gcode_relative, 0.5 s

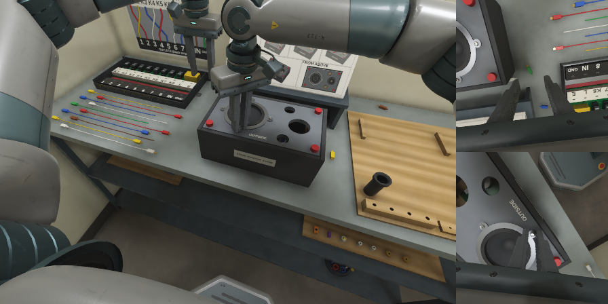R 521 140 948, 0 0 -100, -73 69 0, 15. L 686 320 980, 0 0 -100, 0 100 0, 50. Base. Camera 129 29 1322, 60 22 -77, 34 -94 0

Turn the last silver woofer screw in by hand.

T1 G91 G1 X-0.7 Y-0.6 Z0.1 A0.0 B0.1 C-1.8 S0.0
